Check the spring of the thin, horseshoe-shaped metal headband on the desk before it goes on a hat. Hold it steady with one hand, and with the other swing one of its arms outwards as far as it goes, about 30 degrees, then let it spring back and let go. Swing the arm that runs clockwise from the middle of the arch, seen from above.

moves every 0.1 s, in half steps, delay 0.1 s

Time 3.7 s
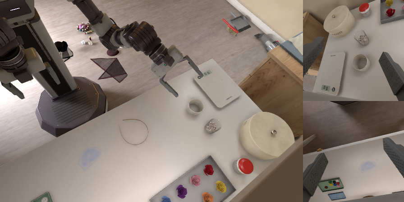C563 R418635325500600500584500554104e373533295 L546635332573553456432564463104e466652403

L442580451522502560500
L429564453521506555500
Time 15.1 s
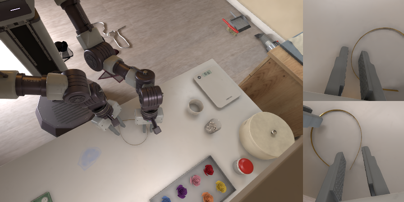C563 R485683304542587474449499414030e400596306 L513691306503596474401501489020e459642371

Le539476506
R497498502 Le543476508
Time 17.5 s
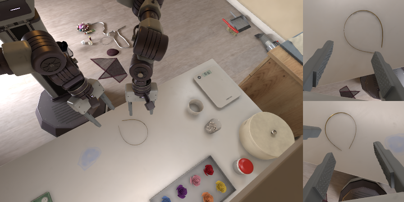C563 R471655309543586474449499414070e393578295 L503662318504596473401501489070e504594394

hold
hold
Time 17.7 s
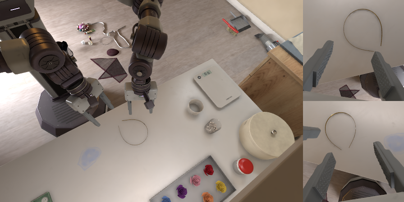C563 R471654309542587474449499414070e393577295 L503662317503597474401501489070e504593394

hold
R495496503 L494494502
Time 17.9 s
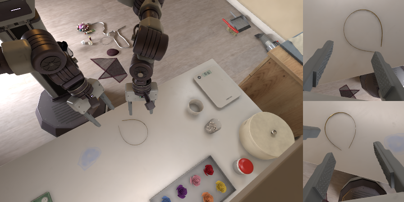C563 R472655309542587474449499414070e393578295 L504662317503597474401500489070e504593394

R493498504 L494494502
hold
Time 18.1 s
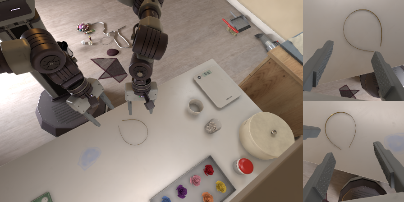C563 R471655309542587474449499414070e393577295 L503662317503597474401501489070e504593394

hold
hold
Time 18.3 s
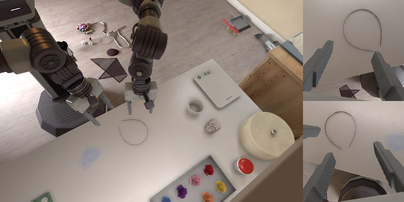C563 R471655309542587474449499414070e393577295 L503662317503597474401501490070e504593394

hold
hold
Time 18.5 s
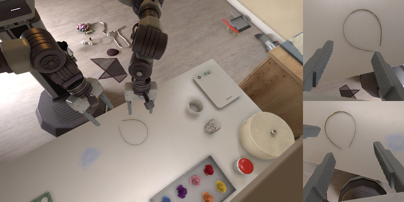C563 R471655309542587474449499414070e393577295 L503662317503597474401501490070e504593394

hold
hold
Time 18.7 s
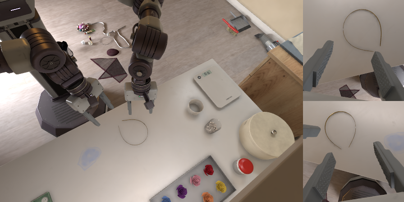C563 R471655309542587474449499414070e393577295 L503662317503597474401501490070e504593394

hold
hold
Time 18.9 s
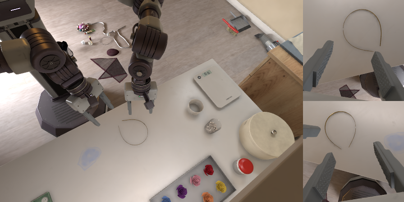C563 R471655309542587474449499414070e393577295 L503662317503597474401501490070e504593394

hold
hold
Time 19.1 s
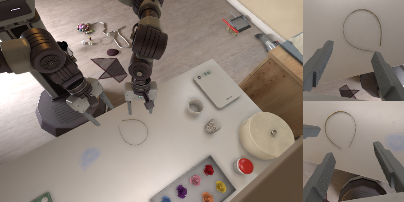C563 R471655309542587474449499414070e393578295 L503662317503597474401501490070e504593394

done
